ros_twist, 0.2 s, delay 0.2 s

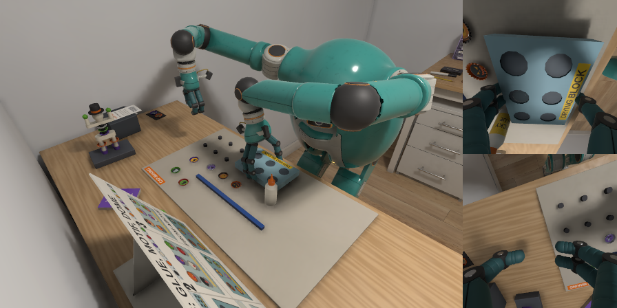R 423 -322 118, -1 0 -100, 24 97 0, 42, tips 0 -30 130, 12 29 130, -12 29 131. L 399 8 38, -1 30 -95, -100 0 1, 106, tips 0 62 146, 12 -61 147, -12 -61 147. Base. Camera 880 442 557, -51 -63 -59, -75 66 -5

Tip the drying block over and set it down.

right_twist: {linear: {x: 0.000, y: 0.000, z: 0.000}, angular: {x: 0.00, y: 0.00, z: 0.00}}
right_gripper: {position: 0.042}
right_thumb: {thumb_x: 0.000, thumb_y: 0.000, thumb_z: 0.000}
right_index: {index_x: 0.000, index_y: 0.000, index_z: 0.000}
right_middle: {middle_x: 0.000, middle_y: 0.000, middle_z: 0.000}
left_twist: {linear: {x: -0.004, y: -0.043, z: 0.048}, angular: {x: -0.61, y: 0.01, z: 0.00}}
left_gripper: {position: 0.091}
left_thumb: {thumb_x: 0.000, thumb_y: 0.000, thumb_z: 0.000}
left_index: {index_x: 0.000, index_y: 0.000, index_z: 0.000}
left_middle: {middle_x: 0.000, middle_y: 0.000, middle_z: 0.000}
cmd_vel: {linear: {x: 0.000, y: 0.000}, angular: {z: 0.00}}
